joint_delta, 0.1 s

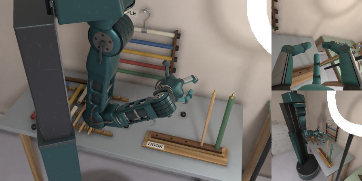R joints 37 -16 142 84 -110 43, 385 50 1036, 86 39 -33, 42 -91 4, 34, tips 0 -26 153, 22 13 152, -22 13 152. Torso joints 694. Base. Camera -82 -745 1759, 23 73 -64, 96 -29 2

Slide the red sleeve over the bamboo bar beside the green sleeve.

R383507504426499562500t500500500i500501500m500501500 B500500500
